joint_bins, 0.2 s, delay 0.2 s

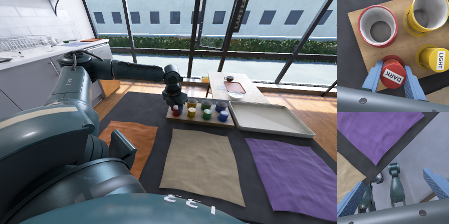R joints 113 49 -85 117 114 -103 72, 358 -179 980, 0 0 -100, 0 -100 0, 110. L joints 113 70 -117 112 85 -72 46, 460 343 824, 25 2 -97, 7 -100 0, 38. Torso joints 253. Base. Head 43 39. Camera 92 58 1191, 57 53 -63, 68 -73 0

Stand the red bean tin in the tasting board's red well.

128 128 128 128 128 128 128 255 127 128 128 128 127 129 128 78 128 128 128 128 128 128
